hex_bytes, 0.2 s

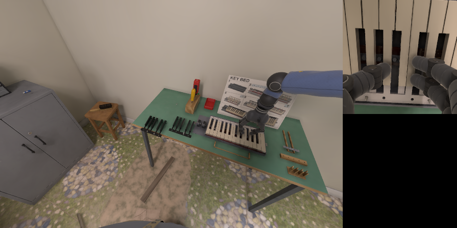R 490 653 522, 0 100 0, -91 0 41, 30, tips 0 -25 177, 15 28 178, -15 28 178. Base. Camera 703, -1 69 73, 100 1 0

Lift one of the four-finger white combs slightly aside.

8007FF7CE800800800E6780082C7EF8007D97F88007DF7F8800800800
